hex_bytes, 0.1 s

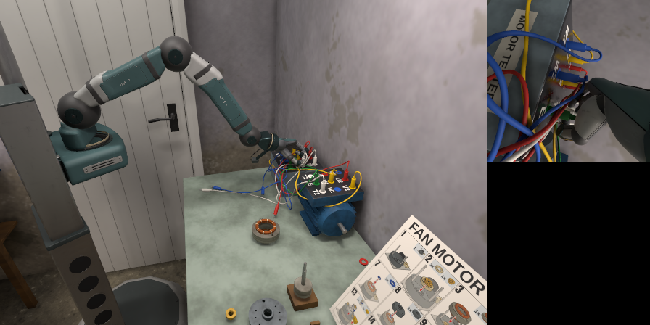R 215 525 937, 72 55 -43, 56 -10 82, 10, tips 17 29 106, 18 65 108, 7 43 72. Base. Camera 657, -2 49 87, 100 3 0

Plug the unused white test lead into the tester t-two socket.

7BA80B7D381B8257FFE2F800800800800800800800800800800800800
